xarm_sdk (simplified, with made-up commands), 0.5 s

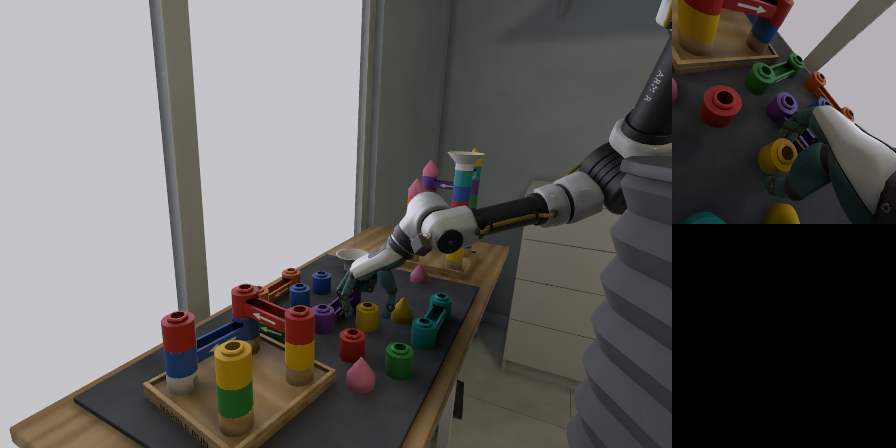R 347 -424 43, 0 0 -100, 98 -18 0, 57, tips 15 11 124, 24 83 126, 6 82 125, -10 40 66, -21 39 60. Base. Camera 433 265 410, -3 -96 -27, -100 2 2
arm.set_servo_cartesian([347.2, -424.4, 42.7, -179.9, 0.0, 79.9])
arm.set_gripper_position(501)
arm.move_thumb(15.0, 11.0, 124.3)
arm.move_index(23.7, 82.9, 125.6)
arm.move_middle(6.5, 82.3, 125.1)
arm.move_ring(-9.8, 40.3, 65.8)
arm.move_little(-21.5, 39.1, 59.5)
base.move(0.0, 0.0, 0.0)

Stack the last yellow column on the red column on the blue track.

arm.set_servo_cartesian([347.2, -424.3, 41.5, -179.9, 0.0, 79.9])
arm.set_gripper_position(294)
arm.move_thumb(15.0, 23.0, 124.3)
arm.move_index(23.7, 70.9, 125.6)
arm.move_middle(6.5, 70.3, 125.1)
arm.move_ring(-9.9, 39.9, 66.3)
arm.move_little(-21.0, 39.2, 58.9)
base.move(0.0, 0.1, 0.0)
